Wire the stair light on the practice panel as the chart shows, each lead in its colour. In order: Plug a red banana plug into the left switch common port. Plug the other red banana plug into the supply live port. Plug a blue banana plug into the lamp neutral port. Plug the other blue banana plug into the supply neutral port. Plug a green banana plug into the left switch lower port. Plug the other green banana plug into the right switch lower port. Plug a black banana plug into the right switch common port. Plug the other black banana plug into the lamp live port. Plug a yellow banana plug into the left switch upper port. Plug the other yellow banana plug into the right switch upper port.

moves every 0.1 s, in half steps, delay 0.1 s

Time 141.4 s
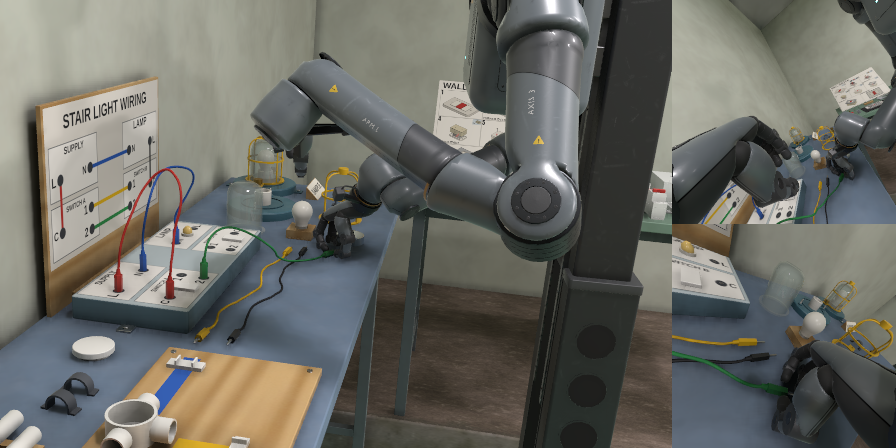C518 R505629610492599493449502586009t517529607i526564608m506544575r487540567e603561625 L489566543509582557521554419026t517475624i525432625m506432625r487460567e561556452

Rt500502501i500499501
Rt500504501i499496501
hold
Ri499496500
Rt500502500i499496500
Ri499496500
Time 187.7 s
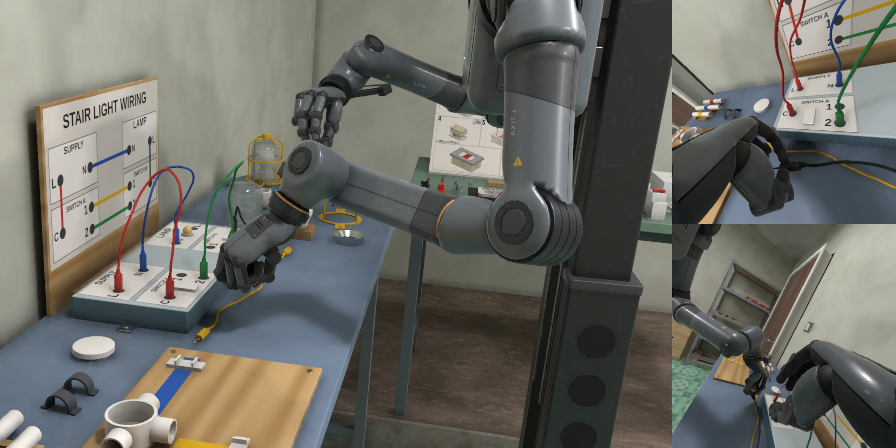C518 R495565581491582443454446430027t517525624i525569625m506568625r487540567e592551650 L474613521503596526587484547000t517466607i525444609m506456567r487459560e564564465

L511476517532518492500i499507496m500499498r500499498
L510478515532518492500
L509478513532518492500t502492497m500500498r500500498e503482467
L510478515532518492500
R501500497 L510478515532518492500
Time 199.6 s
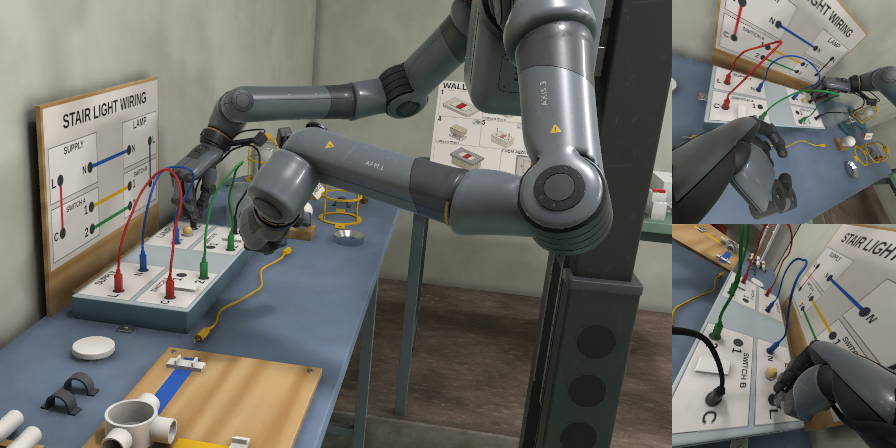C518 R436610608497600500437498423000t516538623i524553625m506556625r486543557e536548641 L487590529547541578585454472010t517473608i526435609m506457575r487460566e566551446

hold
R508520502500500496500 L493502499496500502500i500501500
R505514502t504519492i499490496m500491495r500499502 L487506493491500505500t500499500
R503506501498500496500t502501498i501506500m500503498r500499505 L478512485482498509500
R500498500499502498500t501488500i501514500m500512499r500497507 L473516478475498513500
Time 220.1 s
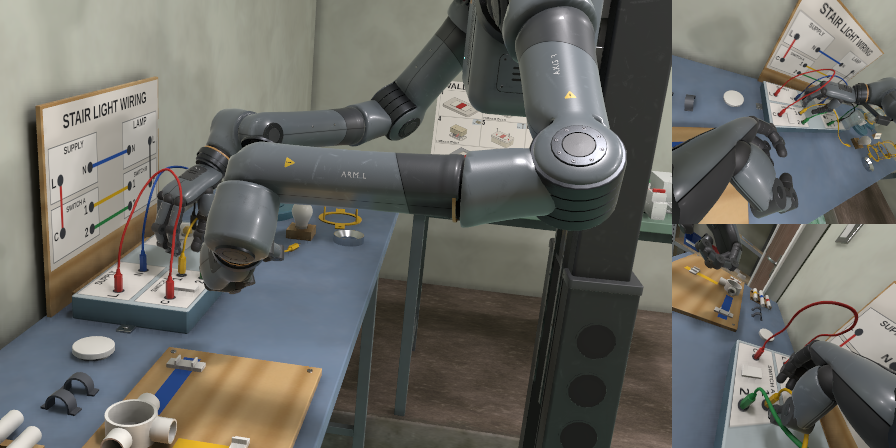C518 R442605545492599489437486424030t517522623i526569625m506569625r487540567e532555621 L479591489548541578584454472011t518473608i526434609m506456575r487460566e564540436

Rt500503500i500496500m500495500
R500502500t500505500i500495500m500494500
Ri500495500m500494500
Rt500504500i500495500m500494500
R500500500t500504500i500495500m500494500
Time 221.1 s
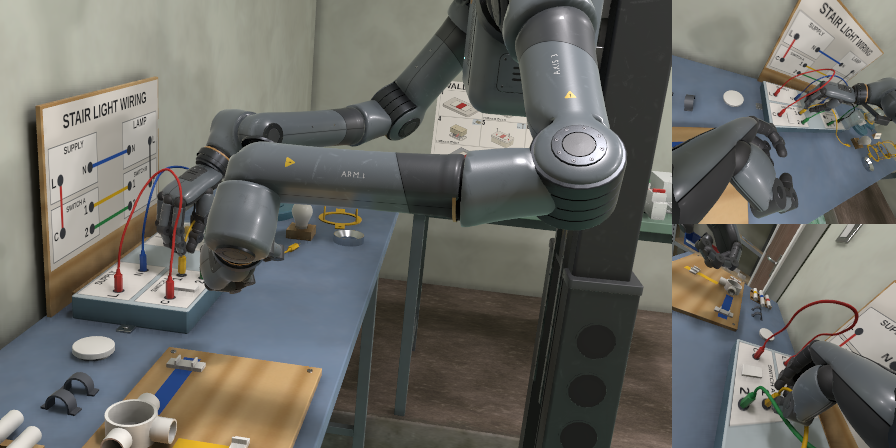C518 R442605545492599489437486424006t517533624i524557625m506554624r487540567e532555621 L479590489548541578584454472011t518473608i526434609m506456575r487460566e564540436

Rt500505500i499493499m500495500
Rt500505500i499493498
Rt500505500i500495499
Rt500506500i500497499
Rt500507499
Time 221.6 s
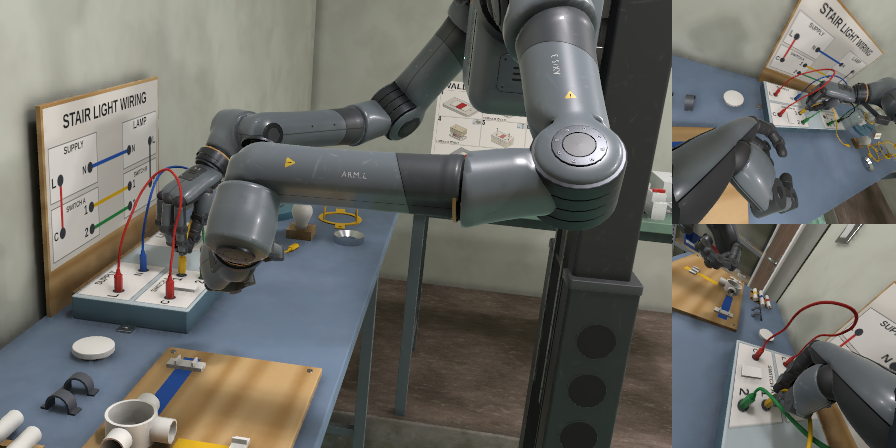C518 R442605545492599489437486424000t517538624i524553626m506548625r487540567e532555621 L479591489548541578584454472011t518473608i526434609m506456575r487460566e564540436

Rt500508499i500495499m500498499
Rt501510496i499491497m500495497r500500499
Rr500500498
hold
Rt501512496i499493497r500500498
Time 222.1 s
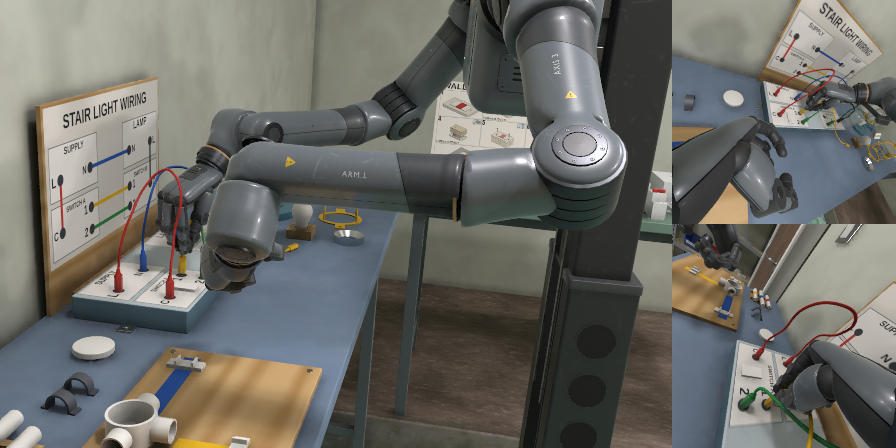C518 R442605545492599489437486424000t517539625i524552625m506547625r487540566e532555621 L480590489548541578584454472011t518473608i526434609m506456575r487460566e564541436

Rt501514496i499493497m500496498
Rt502515496r500500498
Rt502516495i499492497m500495497
Rt501513496i499493498m500496498
Rt501511497i499494498m500497499
hold
Rm500497498r500500501
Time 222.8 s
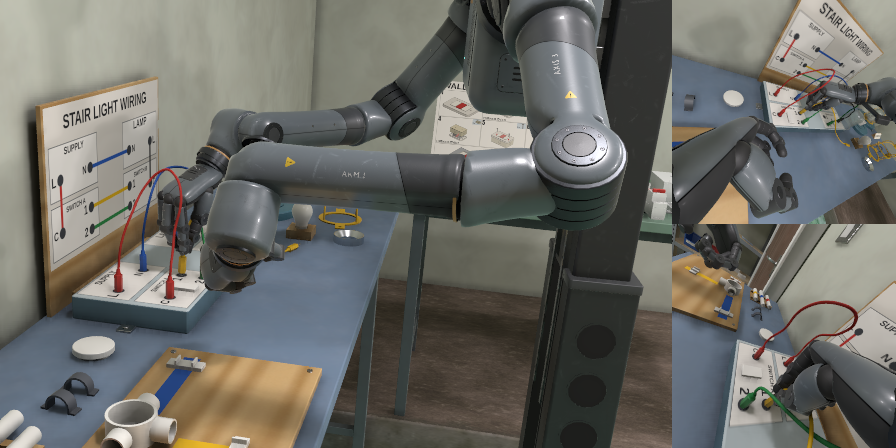C518 R442605545492599489437486424000t517540624i524552626m506547625r487540563e532555621 L479590489548541578584454472011t518473608i526434609m506456575r487460566e564541436

R501504502
R501512502
R502522504502500499500
R505528504503500496500
R505534504
R503540505503500496500
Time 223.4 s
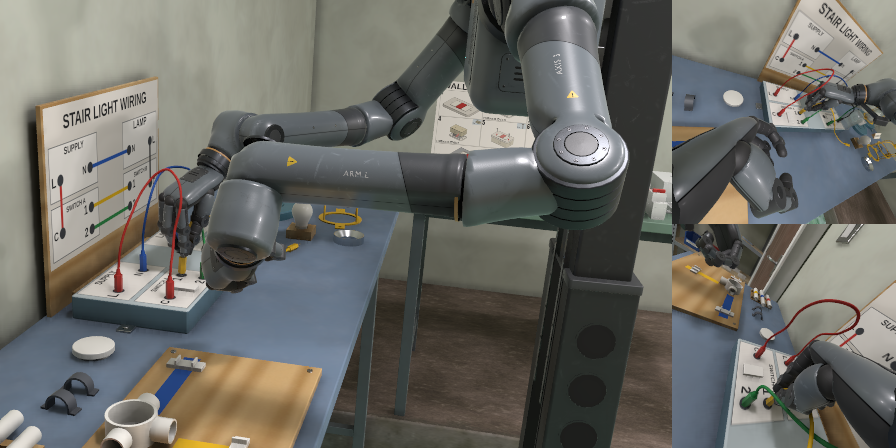C518 R443606545492599489437486424000t516541624i524553626m506547624r487540564e533555621 L480590489548541578585454472011t518473608i526434609m506456575r487460566e564540436

R503534505503500496500t501509497i499494498m500498499
R506532508i499493497
Rt501511496m500497499r500500499
R506526503t501511496i499491497
R504526500t501512495m500496498
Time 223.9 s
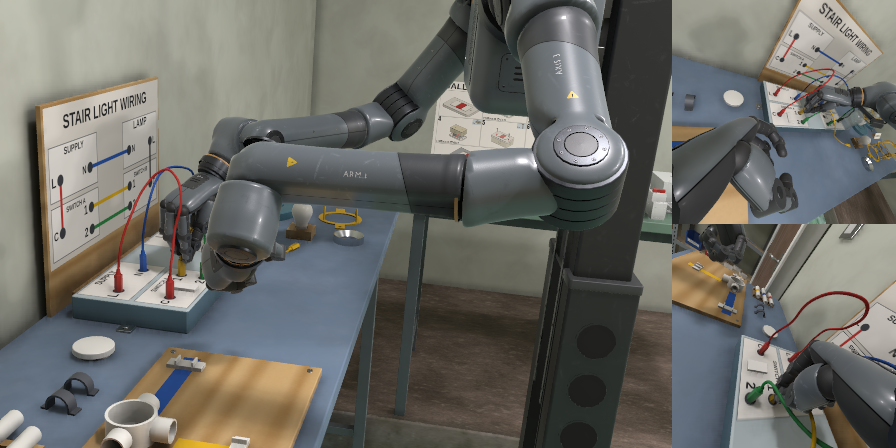C518 R443608545492599490437487423000t517543624i524552625m506545623r487540563e533556621 L480590489548541578585454472011t518473608i526434609m506456575r487460566e564540436

R502526499t501514495i499490496
R500526500t501512496i499491497m500497499
R497526504t501508497i500494498m500499500
R497526506t501509497
R498526510t501508497
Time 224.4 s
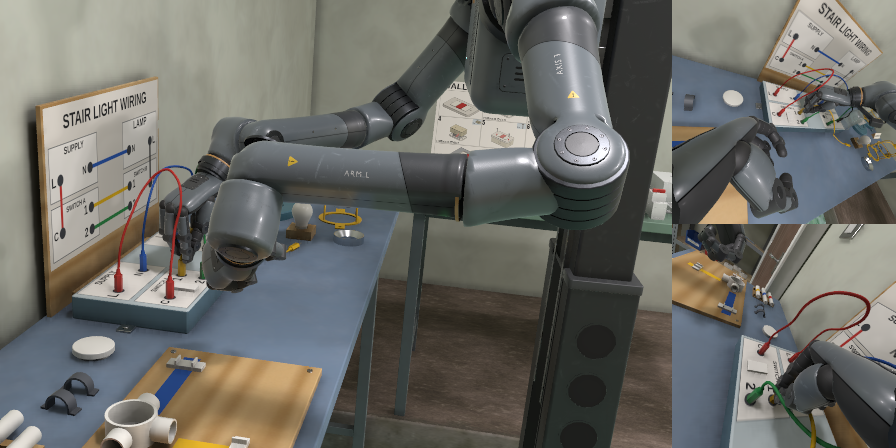C518 R443608545492599490437487423000t517542624i524550625m506544623r487540563e532555620 L480590489548541578585454472011t518473608i526434609m506456575r487460566e564541436

R501526511503500496500r500500501
R502524508t501510497
R503524505t501511497i499493498m500499500
Rt501512496m500498499r500500499
Rt501513496i499492497
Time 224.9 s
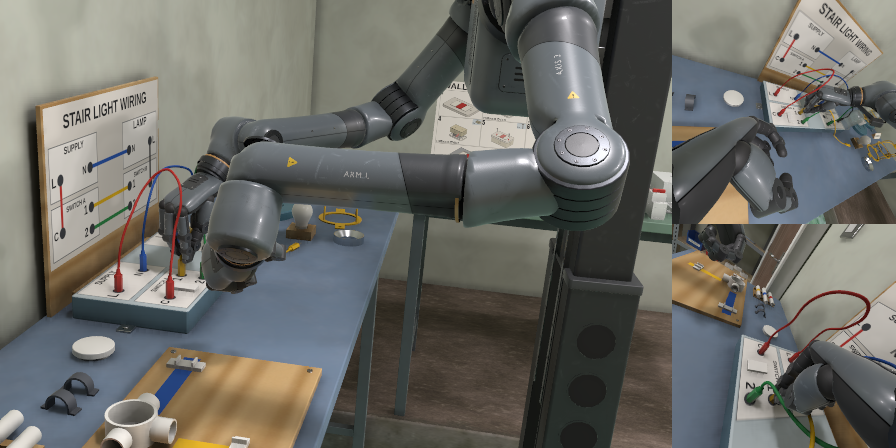C518 R443608545493599490437488423000t517542624i524551625m506544623r487540564e532555620 L480590489548541578585454472011t518473608i526434609m506456575r487460566e564541436

Rt501513495i499491497m500497499
Rt501514495
Ri499490496m500496498
R503524505t501509497i499493498m500499500
R502520504t501507497i500495498m500501500
R499510503500500500500t500499499i500503500m500509502r500500501
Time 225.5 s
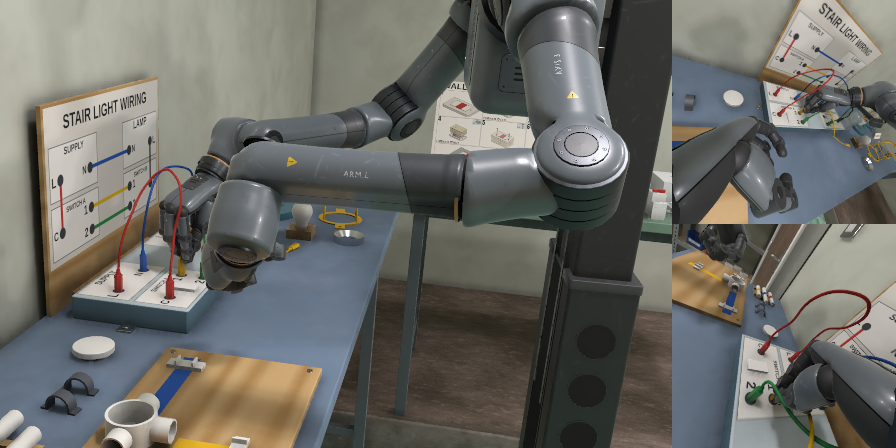C518 R443609545493599490437488423000t517542624i524551625m506544623r487540562e532555620 L480590489548541578585454472011t518473608i526434609m506456575r487460566e564541436

R496502500498500501500t500488500i501511500m500518502r500500503
R492498498t500483500i501511499m500520502r500500504
R491494496499500503500t499483500i501516499m500519502
R494492492t499487499i501515499m500520502 L499502498
R499484494i501509500m500512502
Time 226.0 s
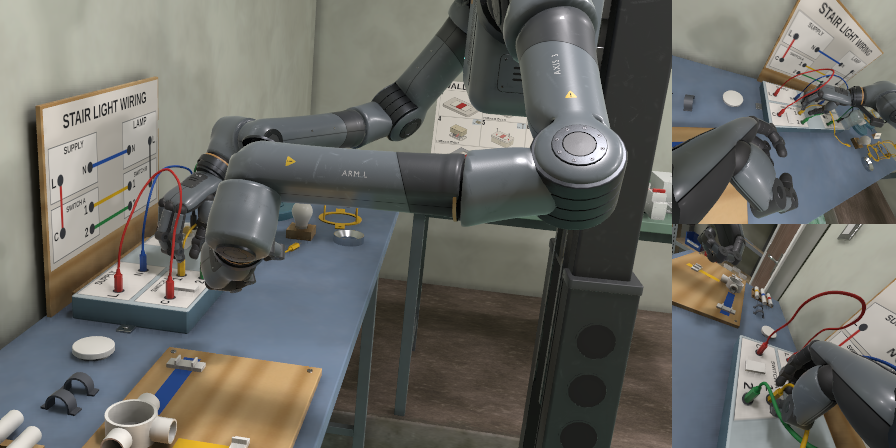C518 R442608545492599489437486423023t517526623i525566624m506564624r487540566e533556621 L479590489548541578584454472011t518473608i526434609m506456575r487460566e564541436

R502462499t500495500i500501501m500503501
R504440503i500497501m500497500
R504422500t500499500
R507410496t500501500
R511402492t500503501
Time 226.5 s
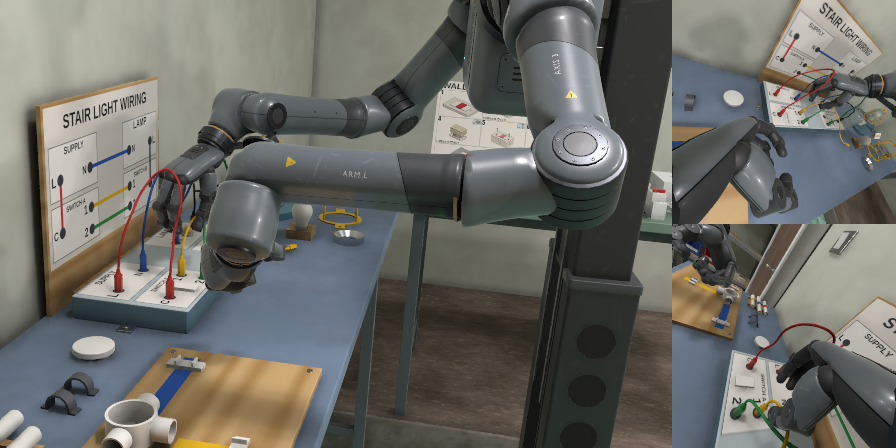C518 R443593545491599489437486423033t517520623i526569625m506569624r487540567e532554623 L480590489548541578584454472011t518473608i526434609m506456575r487460566e564540436

R514396488t500504501
R516396487t500504500 L500500500
R513404491
R510424493
R506448494
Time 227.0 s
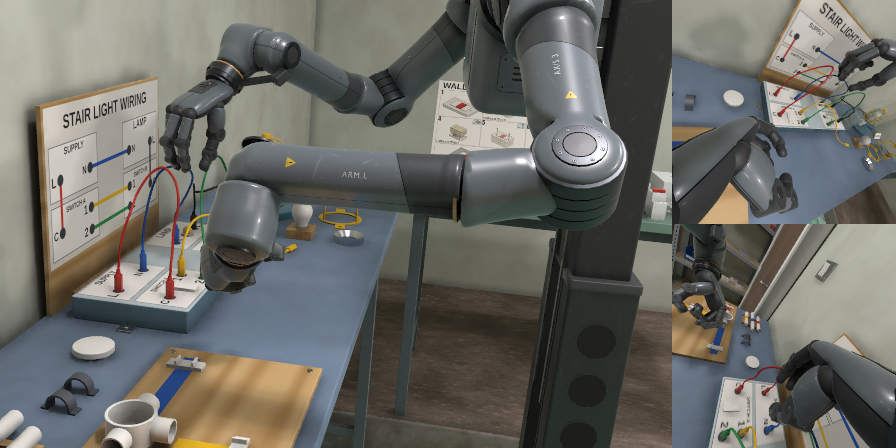C518 R446566542491599489437486423028t517525623i525569625m506569624r487540567e527550625 L480590489548541578584454472011t518473608i526434609m506456575r487460566e564540436

R503478496
hold
R500500500
hold
hold
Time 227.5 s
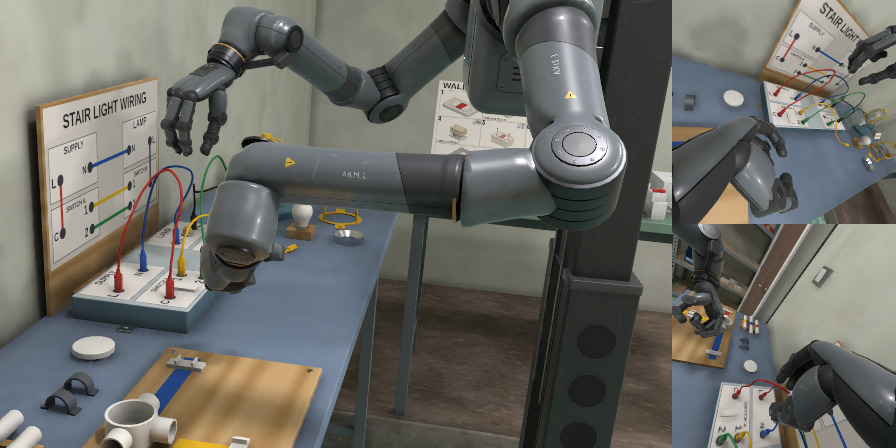C518 R447561541491599489437486423028t517525623i525569625m506569624r487540567e525548625 L479591489548541578584454472011t518473608i526434609m506456575r487460566e564540436

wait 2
Rt500499501i500502501m500499500
Rt500491502i501511502m500492496
Rt499478502i502523502m500479478
Rt500469499i503530499m500479464
Rt500472496i502524496m500488462
Rm500496475
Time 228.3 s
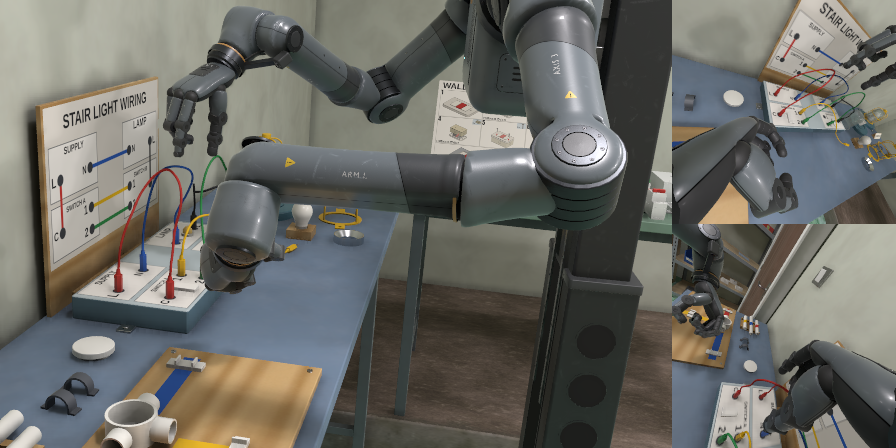C518 R447562541491599489437486423050t516504626i528593627m506548601r487540567e525548625 L480591489548541578584454472011t518473608i526434609m506456575r487460566e564540436

Rm500499489
Rm500499495
hold
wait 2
Lt499501502i500498504m500500502
Lt499509509i501488512m500498515
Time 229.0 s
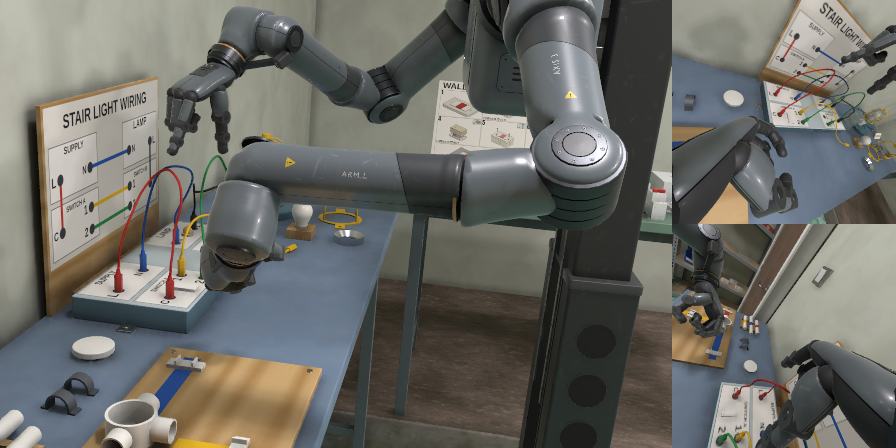C518 R447562541491599489437486423069t516487622i529601625m506544575r487540567e525548625 L480591489548541578584454472011t518473608i526434609m506456575r487460566e564540436

Lt499523515i502473516m500484536
Lt500530512i503470510m500453545
Lt500528504i502477502m500442531
Lm500460512
Lt500509498i501494498m500479500
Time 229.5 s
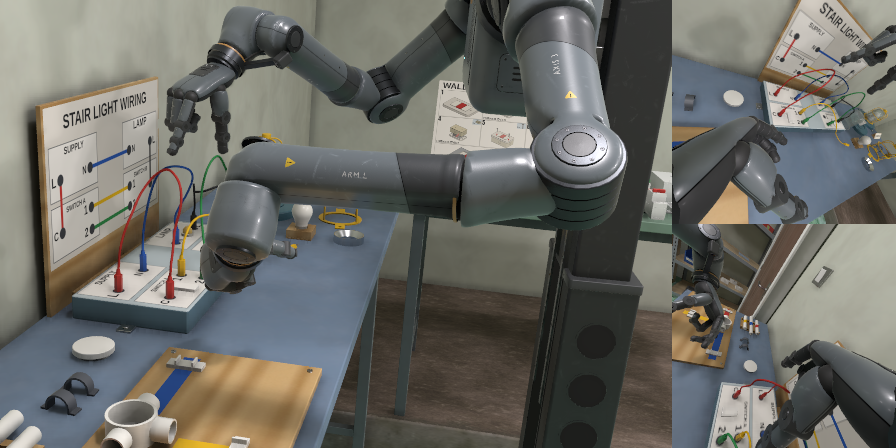C518 R447562541491599489437486423069t516487622i529601625m506544575r487540567e525548625 L480591489548541578584454472081t517504624i528400625m506414624r487460566e564540436

hold
hold
hold
hold
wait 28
R505500509500506500500t500507502i500501500 L501496506502502504500t500493502i499505502m500502500
